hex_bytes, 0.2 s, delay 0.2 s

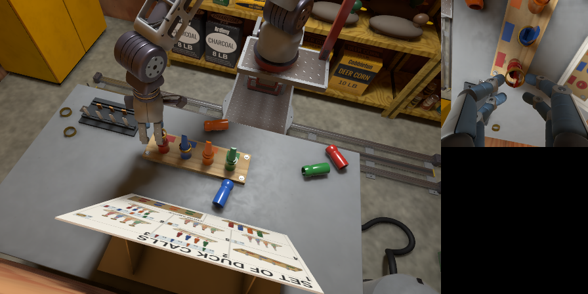R -147 612 425, -6 100 -1, 10 0 -99, 32, tips 18 -23 147, 18 25 147, -18 22 146, -18 -22 146. Camera 1583, 5 85 53, 100 -6 0

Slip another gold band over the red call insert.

80A7FF879800800800C64800800800800800800800800800800800800
